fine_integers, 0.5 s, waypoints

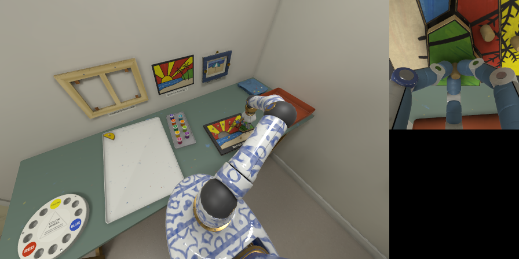R 387 -525 63, 4 -23 -97, 85 -51 16, 8, tips 0 -11 146, 11 6 147, -11 6 147. Base. Head -29 51. Camera 7 114 800, 55 -31 -78, -48 -87 0
38672,-52549,6302,25504,14143,-1137,792,0,-1070,14605,1111,637,14651,-1085,594,14696,0,0,0,-5058,8877

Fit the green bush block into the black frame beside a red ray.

38634,-52556,5151,25564,14190,-1207,0,100,-730,14440,-182,240,13957,-69,305,14198,11,-12,0,-5054,8870
